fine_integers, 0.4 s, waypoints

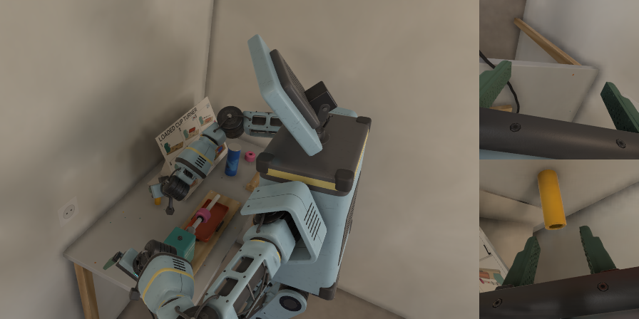R 543 -25 92, 63 -42 -65, 56 83 0, 50. L 380 399 148, 55 2 -84, 83 11 55, 110. Base. Camera -65 911 1135, 24 -76 -61, -90 -40 14
54265,-2496,9226,6665,21971,-3107,4964,37994,39887,14815,17764,19939,5577,11000,0,0,0

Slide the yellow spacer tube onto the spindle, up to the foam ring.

54914,-2986,4947,6659,21947,-3058,4964,38022,39892,14893,17754,19928,5590,11000,6,3,0
